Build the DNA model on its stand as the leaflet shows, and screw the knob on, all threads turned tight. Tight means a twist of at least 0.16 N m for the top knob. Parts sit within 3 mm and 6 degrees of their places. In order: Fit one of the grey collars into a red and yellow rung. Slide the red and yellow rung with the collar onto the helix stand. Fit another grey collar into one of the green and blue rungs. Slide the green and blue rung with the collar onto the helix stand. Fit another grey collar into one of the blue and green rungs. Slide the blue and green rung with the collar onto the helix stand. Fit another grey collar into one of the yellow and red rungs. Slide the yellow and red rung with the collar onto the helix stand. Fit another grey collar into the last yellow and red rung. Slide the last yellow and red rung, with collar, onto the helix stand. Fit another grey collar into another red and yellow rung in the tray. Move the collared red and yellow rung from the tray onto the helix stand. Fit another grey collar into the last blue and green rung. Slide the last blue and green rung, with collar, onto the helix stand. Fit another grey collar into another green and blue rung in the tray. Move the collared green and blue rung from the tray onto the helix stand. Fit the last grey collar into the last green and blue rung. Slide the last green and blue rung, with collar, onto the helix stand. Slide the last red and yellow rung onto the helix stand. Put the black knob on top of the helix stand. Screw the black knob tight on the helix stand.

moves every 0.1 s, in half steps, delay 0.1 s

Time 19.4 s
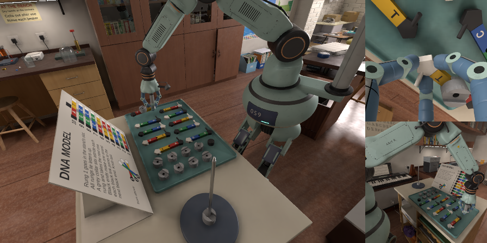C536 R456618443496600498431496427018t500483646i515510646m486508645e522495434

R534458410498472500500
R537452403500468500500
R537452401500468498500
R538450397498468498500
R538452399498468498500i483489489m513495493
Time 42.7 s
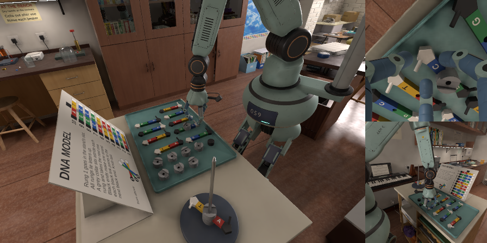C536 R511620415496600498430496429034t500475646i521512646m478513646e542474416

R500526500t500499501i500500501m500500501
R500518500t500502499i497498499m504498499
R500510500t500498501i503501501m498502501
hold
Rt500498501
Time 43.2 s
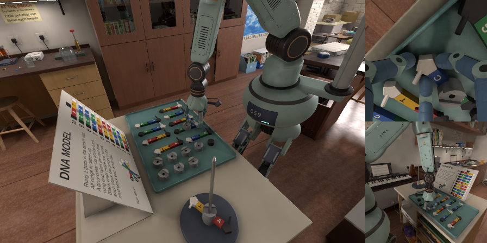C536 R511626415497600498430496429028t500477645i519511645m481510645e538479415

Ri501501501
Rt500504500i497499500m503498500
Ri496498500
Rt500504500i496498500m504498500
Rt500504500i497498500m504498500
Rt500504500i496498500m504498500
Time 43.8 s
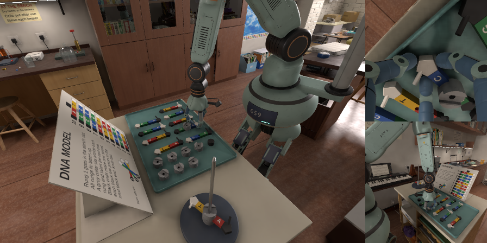C536 R511626415497600498430496429026t500479646i518511646m482511646e538479415

Rt500504500i496498500m499500500
Rt500501499i498499499m503499499
Rt500506497i492495496m509495496
Rt500508496i489493494m513493494
R500494500i489493494
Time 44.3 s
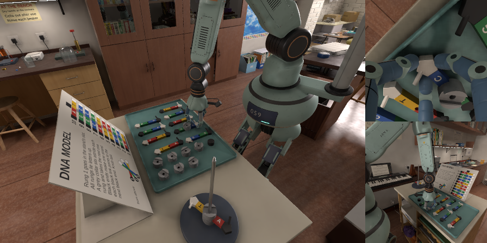C536 R511626415497600498430496429020t500482646i517510646m484508646e538479415

R500486500m510497495
R500478500m509497496
R500474500
R500476500m509497496
R500484500
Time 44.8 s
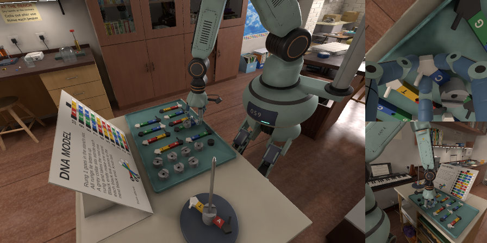C536 R511621415496600498430496429019t500483646i517509646m486507646e541476416

R500492500
hold
hold
R499494492500494500500
R497486479500486500500i489492494m509498496
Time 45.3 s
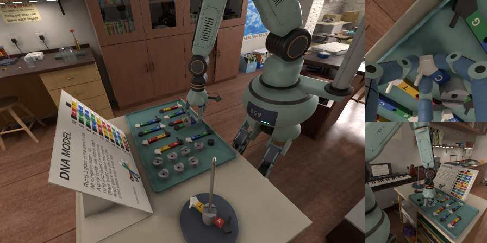C536 R511619415497600498430496429019t500483646i517509646m486507646e543474416

R496478463500474500500
R493468446500462500500
R492456428498450500500
R491448413498440500500
R490444405498434500500
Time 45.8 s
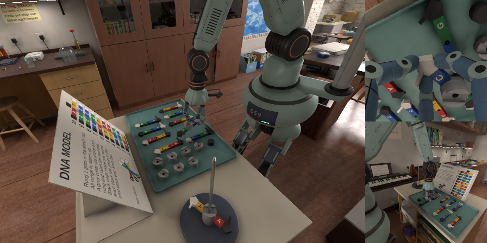C536 R509610401498600497459496409019t500483646i517509646m486508646e549470413

R488442403498434500500t500508496i486492492m510497495
R489440401498432500500t500509495i485491491m512496494
R490442403498432500500t500511495i483490490m513495493
R488442403498432498500
R488442403498434498500t500510496i484490491
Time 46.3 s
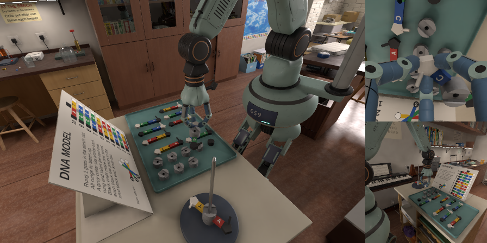C536 R506594373501600495522495403018t500484645i517509646m486508645e557467407

R489442401498432498500
R490442403498432500500
R489440401498432500500
R489440401500432498500
R489442401500432498500
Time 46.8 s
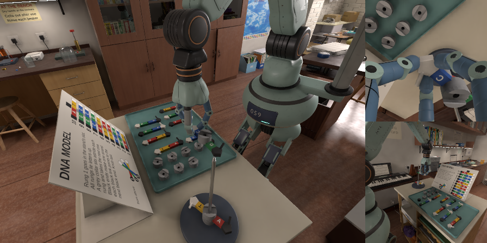C536 R503578346505600497577495436018t500484645i517509646m486508645e558470399

R488444403498434500500
R489442401498432500500
R488444403500434498500
R490456415500442498500
R491466425498450500500t501510495m513496494
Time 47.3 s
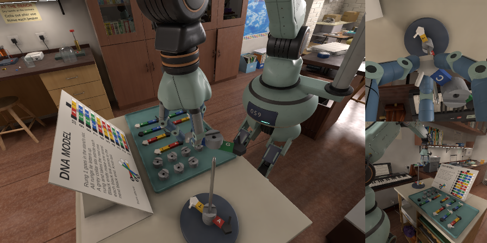C536 R500562319507600502600493495018t500484645i517509646m486508645e553482385

R493478446498462500500
R496490463500474500500
R497498479500486500500
R497504491
hold
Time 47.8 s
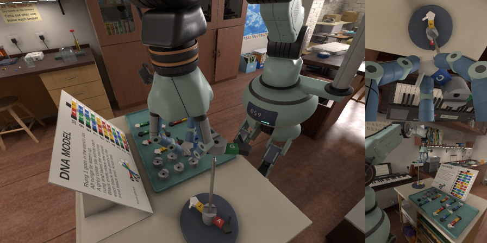C536 R499558308506600503597493522018t500484645i517509646m487509645e550495375

hold
Rt501509496i483490490m512495494
hold
hold
R500504500500502500500
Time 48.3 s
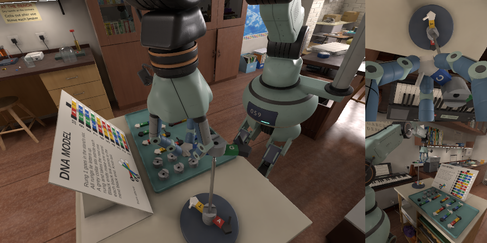C536 R499559308506600503597493521018t500484645i517509646m486508645e550496375

R500508500500506500500
R500510500
R500510500t501509496m511496495
R500510498t501507497i485491492m509497497
R500512498t501505498i487492493m506499498
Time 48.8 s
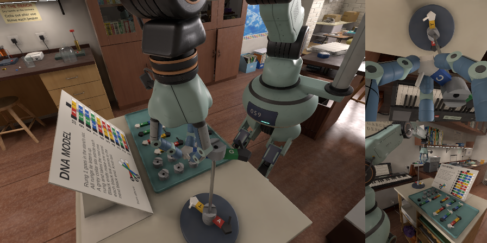C536 R499561308506600503598493519018t500484645i517509646m486508645e550496375

R498512500t501505498
R496512499t501505498i485491492
R498508502t501506498
R501504504
R502502500
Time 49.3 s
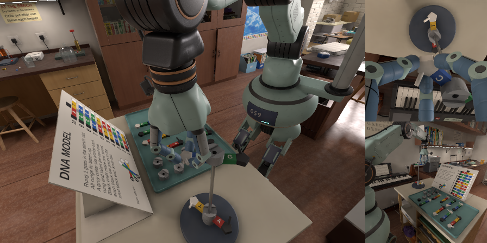C536 R499564308506600503598493519019t500483646i516509646m486508646e549497374

R501500496
R500502498
R502500502
R502500500
R501500496
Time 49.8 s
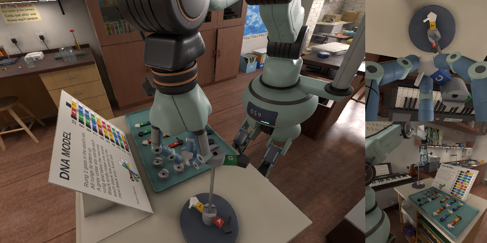C536 R499564308506600503598493519019t500483646i516510646m485508646e550496375

R500502498
R500502502
R500502502
R500500500500502500500
R500500500
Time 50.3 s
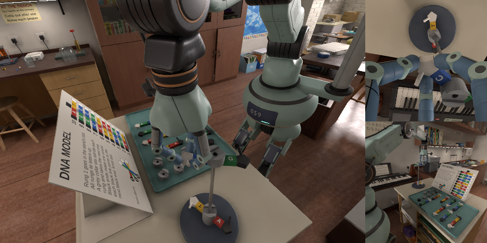C536 R499565308506600503598493519019t500483646i516509646m485508646e549496374

hold
hold
R500504500
R500510500
R500526500
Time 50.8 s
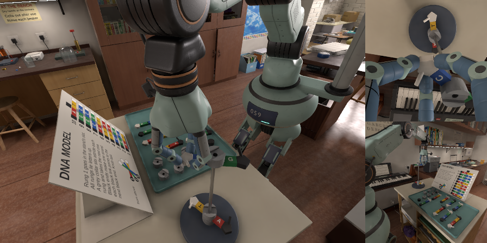C536 R499565308506600503598493518019t500483646i516509646m485508646e549496374

R500544500
R500566500t501506497i486490491m508500497
R500582498500498500500
R500590498t501507497i485490491
R500592500t501508496m510498495
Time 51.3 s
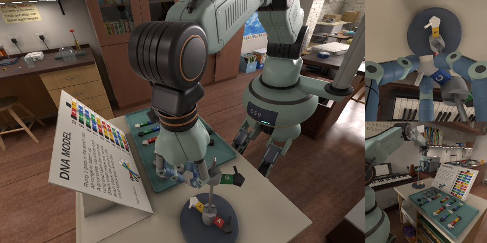C536 R499582308506600503598493519019t500483646i517509646m486509646e548499373

R500594500t501509496i483489490m512497495
R500588500t501510495m513497494
R500582500t501510495
R500572500t501510495m512497494
R500548500498498500500
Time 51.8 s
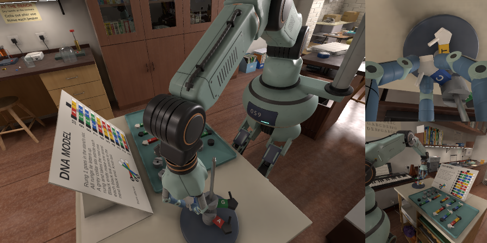C536 R499606308506600503598493519018t500484645i517509646m486508646e545509370

R500528500t501507497i486491492m509498496
R500514500t501506497i487492493m507499497
R500508500t501505498i488492494m506500498
Rt501506497i486491492
Rt501506498i485491492
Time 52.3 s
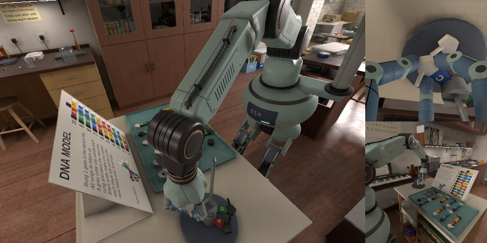C536 R499612308507600503598493520019t500483646i517509646m486509646e544512368

hold
hold
R500498500t500503498i492495496m504500498
Rt500500499i500499500m501500500
R500496500t500498500i502501500m498501500
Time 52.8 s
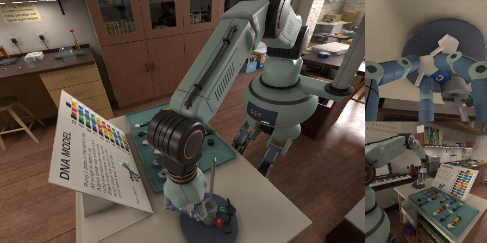C536 R499612308506600502598493520019t500483646i517509646m485509646e544512368

R500496500t500496500i503502500m496502500
R500494500t500489501i509505500m489506500
R500490502500502500500t500488501i509506500
R498484514500508500500i506504500
R493480529500518502500t500497500
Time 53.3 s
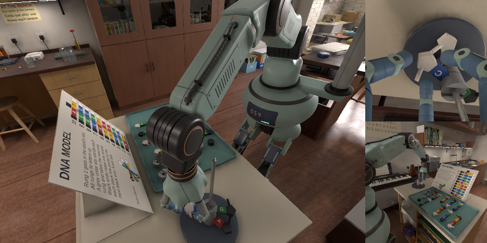C536 R499610308506600502598493518041t500471647i526515646m476514646e545511369

R487484553500534502500
R481490574500550502500
R475502597500564502500
R473514609502572502500
R470522613501576504500
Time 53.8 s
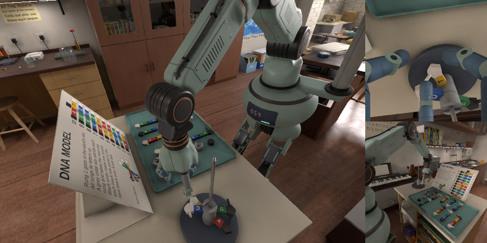C536 R494608328505600499596495474044t500470646i527515646m474515646e543498378

R471524609501574504500
R473526609504574503500
R474528605504570503500
R478524583504556503500
R483522564502542502500
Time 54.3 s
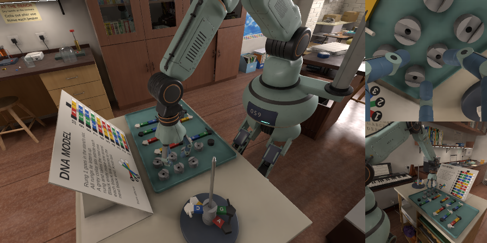C536 R487614355501600499562498422044t500470646i527515646m474515646e539491391

R492518537502526500500
R497512518502512500500
R499506506
hold
R500500500500500500500
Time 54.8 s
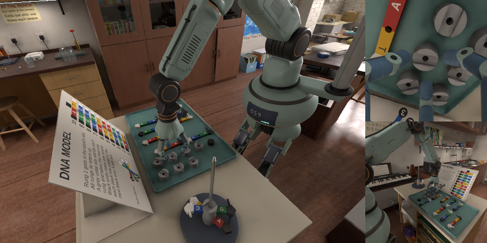C536 R485619365500600500543500410044t500470646i527515646m474515646e536491394

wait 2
R498504500
R498512500
R500518500
R500522500
R500520500
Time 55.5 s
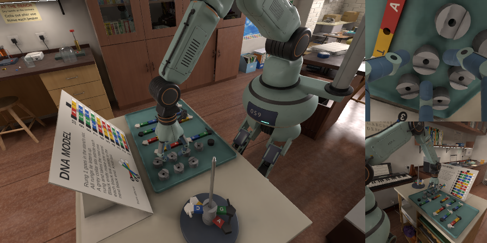C536 R484621365500600500543500410044t500470646i527515646m474515646e535493394

R500516500
hold
hold
hold
Rt500505500i497498500m504498500
hold
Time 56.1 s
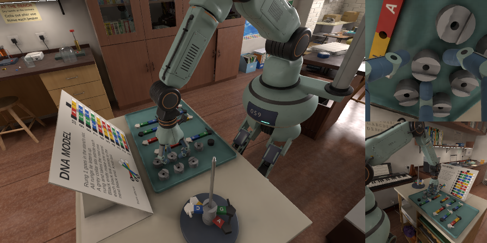C536 R484624365500600500543500410044t500470646i527515646m474515646e534495393

Ri497498500m504498500
Rt500505500i496498500m504498500
Rm504498500
Rt500505500i497498500m504498500
Rt500501499i499499499m502498499
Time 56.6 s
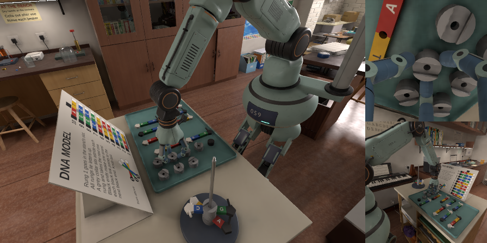C536 R484624365500600500543500410033t500476647i523513646m479513647e534495393

Rt500504498i495497498m505496497
R500496500
R500488500t500505498i494497498m505497498
R495480505500504500500
R489472516500512500500m504499499
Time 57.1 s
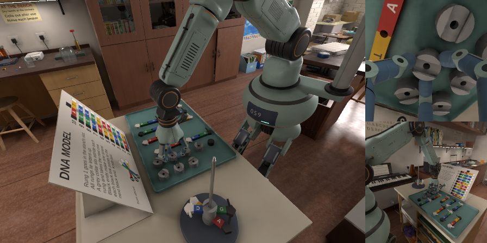C536 R484623365500600500543500410028t500479646i521512646m481510645e535494393

R479472537500524500500t500502500i499499500m502499500
R470478558500536500500t500501500
R458486576500548500500
R451494587500556498500t500502499i498498499
R445498596502562498500
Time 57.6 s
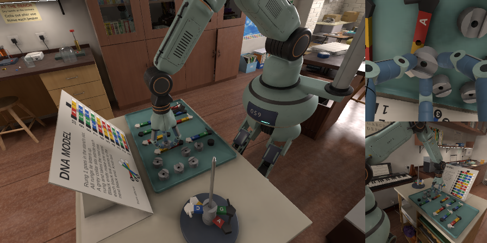C536 R479617374500600499523500403027t500480646i520512646m482510646e533490401

R445500598502564500500i498499500m502499500
R445500596500562502500t500501500i498499500m502499499
R445500598500564502500t500501502i499500502m502499502
R447502594500562500500i498499501m502499501
R451504587502556500500t500502501i498499501m502499501
